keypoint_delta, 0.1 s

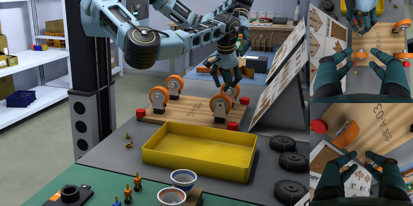R 248 333 1124, 12 95 29, -52 -19 83, 18, tips 18 -17 131, 19 17 131, -19 17 131, -19 -17 131. L 297 239 1246, -21 85 -49, -92 0 38, 40, tips 18 28 131, 19 -28 131, -19 -27 131, -19 28 131. Base. Camera 1316, 0 34 94, 100 1 0

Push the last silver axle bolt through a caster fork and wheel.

R507502515503502480475512468t500500500i500500500m500500500r500500500 L500500500496500502504500498t500500500i500500500m500500500r500500500 B500500500
